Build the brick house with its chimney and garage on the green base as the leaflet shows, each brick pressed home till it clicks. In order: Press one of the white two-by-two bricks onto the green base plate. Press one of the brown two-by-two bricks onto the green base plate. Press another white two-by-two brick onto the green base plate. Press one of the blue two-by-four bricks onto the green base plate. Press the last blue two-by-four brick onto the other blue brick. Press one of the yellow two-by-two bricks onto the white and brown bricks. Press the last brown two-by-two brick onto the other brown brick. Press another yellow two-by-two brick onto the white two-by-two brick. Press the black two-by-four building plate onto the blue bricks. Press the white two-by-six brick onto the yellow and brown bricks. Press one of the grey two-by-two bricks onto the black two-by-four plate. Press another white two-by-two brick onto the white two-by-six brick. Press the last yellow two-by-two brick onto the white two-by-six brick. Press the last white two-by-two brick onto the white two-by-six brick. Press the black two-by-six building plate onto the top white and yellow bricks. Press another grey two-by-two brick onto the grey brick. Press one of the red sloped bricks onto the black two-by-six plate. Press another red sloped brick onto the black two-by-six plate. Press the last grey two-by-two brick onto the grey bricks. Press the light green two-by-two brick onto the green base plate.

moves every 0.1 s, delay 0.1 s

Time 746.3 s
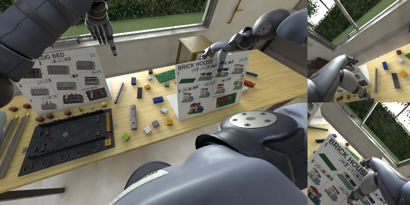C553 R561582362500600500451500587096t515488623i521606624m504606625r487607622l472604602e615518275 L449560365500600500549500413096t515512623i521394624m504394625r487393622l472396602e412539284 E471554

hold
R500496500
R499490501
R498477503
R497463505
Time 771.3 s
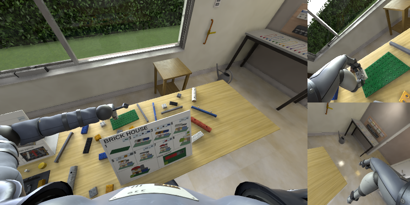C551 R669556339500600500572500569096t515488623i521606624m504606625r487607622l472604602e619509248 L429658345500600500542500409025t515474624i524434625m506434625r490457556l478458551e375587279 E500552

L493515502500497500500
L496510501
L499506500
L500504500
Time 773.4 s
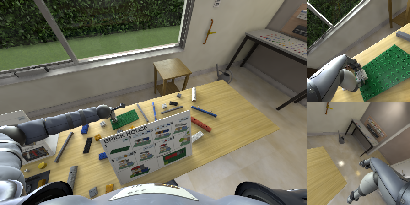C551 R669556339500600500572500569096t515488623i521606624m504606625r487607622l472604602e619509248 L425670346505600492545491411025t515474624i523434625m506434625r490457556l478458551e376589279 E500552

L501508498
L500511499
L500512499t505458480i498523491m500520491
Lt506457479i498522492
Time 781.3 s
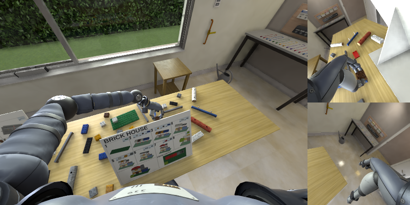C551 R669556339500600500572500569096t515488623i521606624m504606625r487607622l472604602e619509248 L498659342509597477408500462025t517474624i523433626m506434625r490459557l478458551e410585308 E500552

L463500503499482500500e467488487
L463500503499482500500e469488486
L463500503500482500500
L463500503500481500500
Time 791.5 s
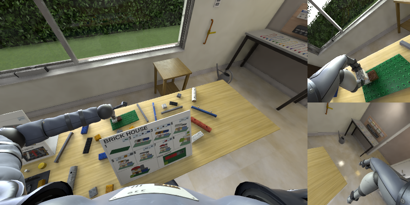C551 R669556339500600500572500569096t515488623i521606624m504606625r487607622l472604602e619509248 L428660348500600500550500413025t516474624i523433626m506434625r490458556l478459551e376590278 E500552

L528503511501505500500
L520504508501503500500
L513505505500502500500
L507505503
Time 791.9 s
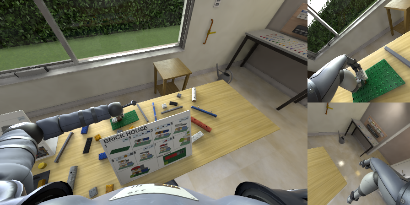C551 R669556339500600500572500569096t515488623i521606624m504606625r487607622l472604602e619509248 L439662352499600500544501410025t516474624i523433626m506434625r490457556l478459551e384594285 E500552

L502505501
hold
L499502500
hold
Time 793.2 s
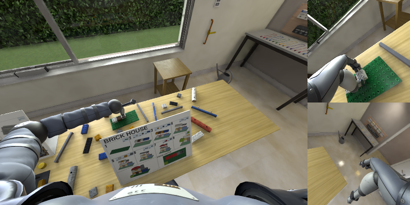C551 R669556339500600500572500569096t515488623i521606624m504606625r487607622l472604602e619509248 L439669354506599488539486409025t516474624i523433626m506434625r490457556l478459551e386595287 E500552

L499502495501500501500
L500503494507500503500
L501504494512500506500
L501506496509500505500e501505497
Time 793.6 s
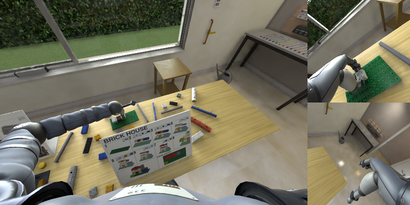C551 R669556339500600500572500569096t515488623i521606624m504606625r487607622l472604602e619509248 L439670353504600492539491408025t515474624i523433626m506434625r490457556l478459551e386596286 E500552

L501509498
L500511499
L499512499
hold
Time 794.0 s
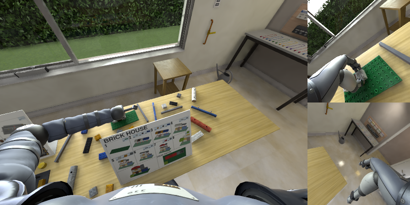C551 R669556339500600500572500569096t515488623i521606624m504606625r487607622l472604602e619509249 L439671353500600501540501408025t515474624i522434626m506434625r490457556l478459551e386597286 E500552

Lt505463484i498521493
Lt505462483i498522492
hold
L499511498t505461483m499519492
hold
Lt504469489i499517495m500515494
L499505499t501489497i500506498m501505498
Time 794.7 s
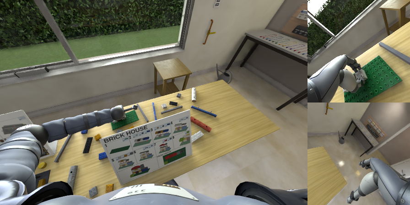C551 R669556339500600500572500569096t515488623i521606624m504606625r487607622l472604602e619509249 L439671354500600501539501408025t515474624i523434625m505434625r490457556l478459551e386597286 E500552

L500500499t500501500i500499500m501499500
L500499500t500502500i499498500m500498500
L500498500t500503500i499497500m500497500
L500494499501500500500t500503500i500496500m500496500
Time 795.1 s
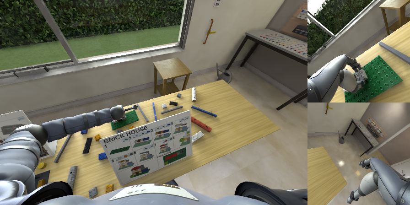C551 R669556339500600500572500569096t515488623i521606624m504606625r487607622l472604602e619509248 L440670352500600500539500408030t515477624i523432626m506432625r490457556l478459551e386597285 E500552

L500490499t500511500i500489500m500489500r500500503l500501503
L500484499501502500500t500511500i501489500m500489500r500501504
L499480499501505500500t500508500r500502507l501502506
L498484496500510500500r500501504l500501503
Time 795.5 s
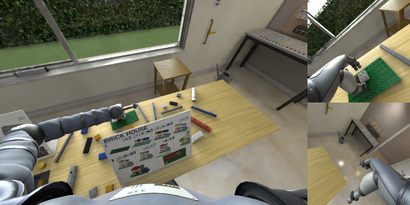C551 R669556339500600500572500569096t515488623i521606624m504606625r487607622l472604602e619509248 L439664352500600502536502407053t515488624i523420626m506420625r490459560l478460554e383594284 E500552

L497491493499514500500r500500504e485486493
L496495492500516500500r500500502l500500502e484485491
L496498492500518499500t500499501r500500502
L496500492500519499500r500500502
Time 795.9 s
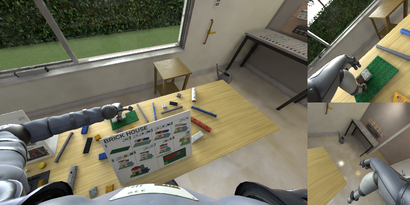C551 R669556339500600500572500569096t515488623i521606624m504606625r487607622l472604602e619509248 L438661349500600501517501401054t515489624i523419626m506419625r490459564l478461557e378590282 E500552

L496500492500519500500t500499500m500499500l501500502
L496501492500518500500r500501501
L497501492500518500500r500501501
L497501491500518500500
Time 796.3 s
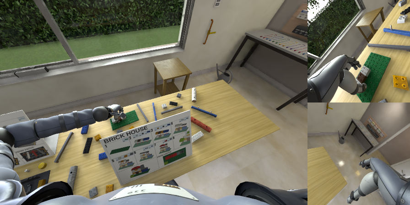C551 R669556339500600500572500569096t515488623i521606624m504606625r487607622l472604602e619509248 L437662346500600501488501401054t515487624i523419626m506419625r490459566l479461559e373585277 E500552

L496500491500518500500
L496500492500518499500
L496501493499518499500
L496501492499519500500
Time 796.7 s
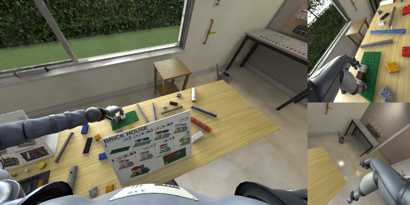C551 R669556339500600500572500569096t515488623i521606624m504606625r487607622l472604602e619509248 L435662342501600501461501408054t515487624i523419626m506418625r490460566l479461559e369580273 E500552

L496501492500519500500e495482502
L496501491500518500500
L496501491500518500500
L497501491500519500500
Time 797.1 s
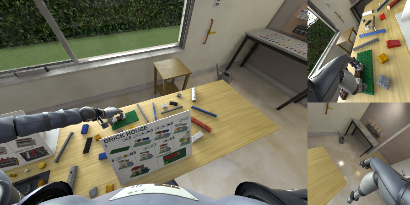C551 R669556339500600500572500569096t515488623i521606624m504606625r487607622l472604602e619509248 L433662338501600500434501425054t515487624i523419626m506418625r490460566l479461559e367571275 E500552

L496500492500519500500
L496500492500518501500
L497501491500518501500
L497501490499519500500
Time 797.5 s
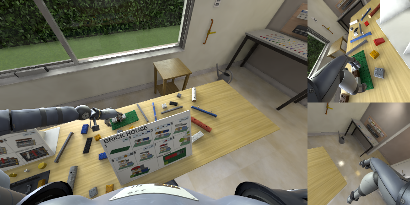C551 R669556339500600500572500569096t515488623i521606624m504606625r487607622l472604602e619509248 L432662335500600501418500443054t515487624i523419626m506418625r490460566l479461559e367566277 E500552

L497500490499518499500
L499500493500511499500
hold
L500500499500501500500
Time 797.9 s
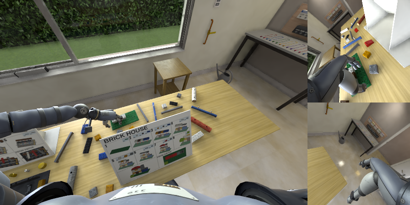C551 R669556339500600500572500569096t515488623i521606624m504606625r487607622l472604602e619509248 L431662332501600500408501460054t515487624i523419626m506418625r490460566l479461559e366568275 E500552

hold
L500500500
L500500499500501500500
L498500495500508500500
L497501490500515500500
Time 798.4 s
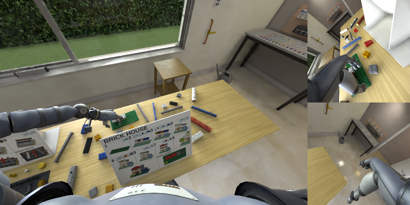C551 R669556339500600500572500569096t515488623i521606624m504606625r487607622l472604602e619509248 L431662331501600500408501461054t515487624i523419626m506418625r490460566l479461559e366569275 E500552

L497501486500518500500
L497501484500518500500
L497500484500518500500
L497500483500519500500
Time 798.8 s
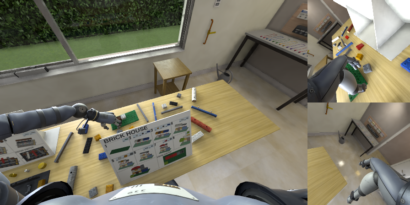C551 R669556339500600500572500569096t515488623i521606624m504606625r487607622l472604602e619509248 L430663326501600500401501485054t515487624i523419626m506418625r490460566l479461559e366570273 E500552

L497500484500519500500
L497501483500518500500e501498503
L497501483500518500500
L497501483500518501500
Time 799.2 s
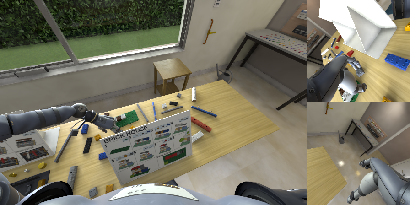C551 R669556339500600500572500569096t515488623i521606624m504606625r487607622l472604602e619509248 L428663318501600500401501514054t515487624i523419626m506418625r490460566l479461559e366571273 E500552

L498501483500518501500
L497501483499519500500
L497501483499519500500
L497501483500518500500
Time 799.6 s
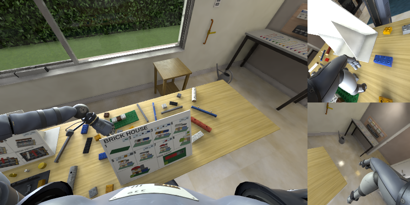C551 R669556339500600500572500569096t515488623i521606624m504606625r487607622l472604602e619509248 L427663311500600500409500541054t515487624i523419626m506418625r490460566l479461559e366571274 E500552

L497500483500518500500
L497500482500518500500
L497500483500518500500
L497501483500518500500e503498506
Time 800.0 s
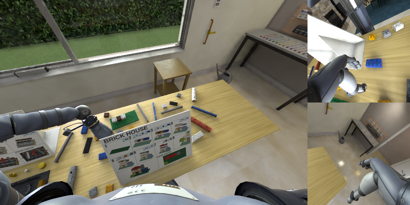C551 R669556339500600500572500569096t515488623i521606624m504606625r487607622l472604602e619509248 L426663303501600500424500565054t515487624i523419626m506418625r490460566l479461559e366571274 E500552

L497501483500518501500
L497500483500518501500
L497501484500518500500
L498501485500516500500
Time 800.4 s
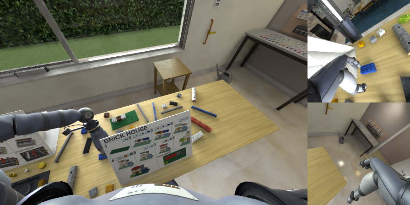C551 R669556339500600500572500569096t515488623i521606624m504606625r487607622l472604602e619509248 L424664296500600500444500583054t515487624i523419626m506418625r490460566l479461559e367570275 E500552

L498502487499514500500
L498502489499512500500
L499503492500508500500
L499504494500506500500
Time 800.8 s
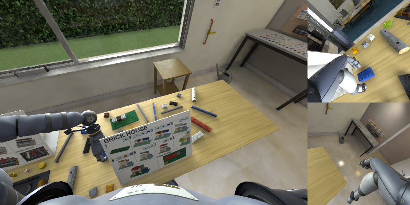C551 R669556339500600500572500569096t515488623i521606624m504606625r487607622l472604602e619509248 L423664290500600500464500593054t515487624i523419626m506418625r490460566l479461559e368571276 E500552

L499505497
L500505499
L500504500
L500502500
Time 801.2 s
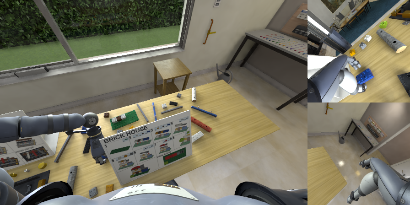C551 R669556339500600500572500569096t515488623i521606624m504606625r487607622l472604602e619509248 L423666288500600500469500595054t515487624i523419626m506418625r490460566l479461559e368572277 E500552

hold
hold
L501506500t500491500i500508500m500508500
L501512500t500488500i500512500m500511500
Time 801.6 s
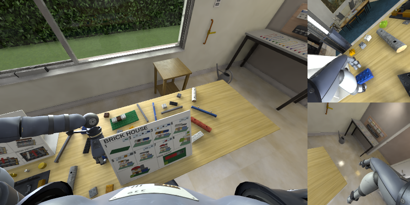C551 R669556339500600500572500569096t515488623i521606624m504606625r487607622l472604602e619509248 L423668288500600500469500595051t515486624i523420626m506420625r490460566l479461559e369573277 E500552

L500513500500501501500t500488500i500512500m500512500
L500511499t500490500i500513500m500511500
Lt500491500i500506500m500510500
L500502500t500501500i500502499m501500500
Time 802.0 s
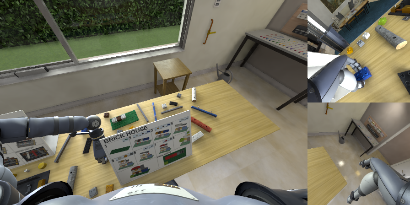C551 R669556339500600500572500569096t515488623i521606624m504606625r487607622l472604602e619509248 L423672288499600500470500595028t515476625i524433626m506432625r490460566l479461559e370575279 E500552

Lt502483495i499508497m500506497r500500499l500500499
Lt504466486i498517494m499514493r500500497l500500497
Lt506455478i497523491m499520490
Lt505457479r500500497
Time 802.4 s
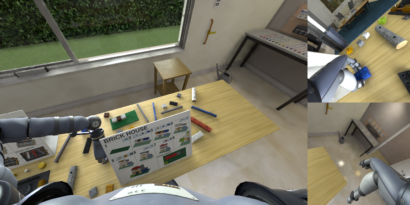C551 R669556339500600500572500569096t515488623i521606624m504606625r487607622l472604602e619509248 L424673288499600500470500595025t515473624i524433625m506433625r490460564l479461557e370576279 E500552

Lt505457478i496525490m499522490r500500497l501499498
Ll501499498
L500499500r500500497l501499498
L500495500i498526490r500500497l500500498
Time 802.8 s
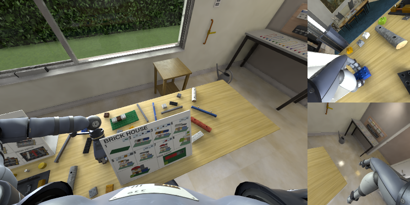C551 R669556339500600500572500569096t515488623i521606624m504606625r487607622l472604602e619509248 L423672288499600500470500595025t515473624i521433625m505433625r491460561l479460555e370575279 E500552

L500489500
L500480500500499500500r499499497l500500498e494487496
L501474502500497500500
L503475509500492500500
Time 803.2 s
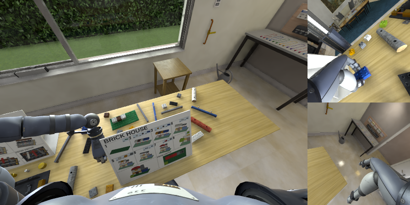C551 R669556339500600500572500569096t515488623i521606624m504606625r487607622l472604602e619509248 L424666288499600500469500595025t515473624i521433625m505433625r490460558l479460553e369573278 E500552

L505480516500487500500r500499499l500499499
L506487521500483500500
L507493523500482500500
L508496522500482499500r500498499
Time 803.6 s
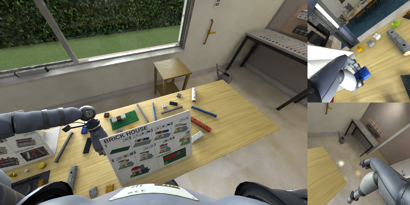C551 R669556339500600500572500569096t515488623i521606624m504606625r487607622l472604602e619509248 L426659296499600500450500587025t515473624i521433625m505433625r490459557l478459551e367569276 E500552

L508498522500481499500
L507498522500481500500
L507498522500481500500t504458479e502499504
L507498522501481500500e501497503
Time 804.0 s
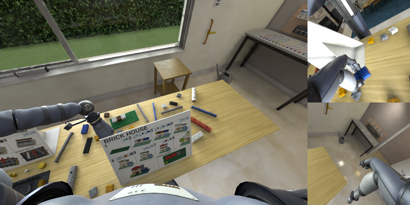C551 R669556339500600500572500569096t515488623i521606624m504606625r487607622l472604602e619509248 L429657306500600500428500569025t515473624i521433625m505433625r490457556l478459551e368570277 E500552

L507498522501481500500
L507499520500481500500
L506499518500482500500
L506499517501482499500
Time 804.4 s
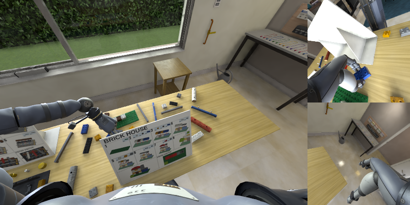C551 R669556339500600500572500569096t515488623i521606624m504606625r487607622l472604602e619509248 L432657315500600499411500545025t515473624i521433625m505433625r490457556l478459551e368569278 E500552

L506500515501481499500
L505500513500481500500
L505500512500481500500
L505501512500481500500
